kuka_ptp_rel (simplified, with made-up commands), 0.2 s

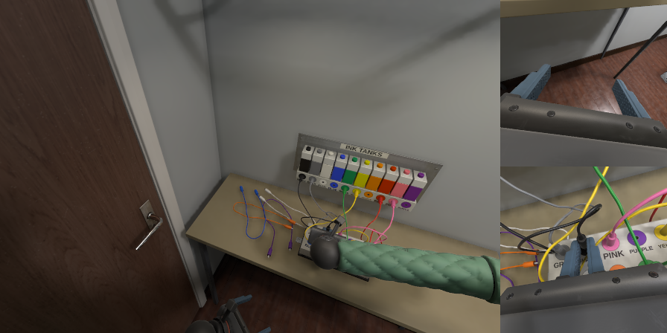R joints 46 52 -88 120 -4 -86 103, 657 -255 932, 75 -29 -60, -36 -93 1, 12. L joints -23 22 -29 119 -140 34 -39, 417 -6 813, 48 -72 -50, -83 -56 0, 100. Torso joints 905. Base. Camera 142 2 1673, 76 3 -65, 4 -100 0

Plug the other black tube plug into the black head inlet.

R: PTP_REL {A1 -0.31, A2 -0.26, A3 -0.01, A4 -0.57, A5 -0.32, A6 0.30, A7 0.14}
R: GRIP(0.0)
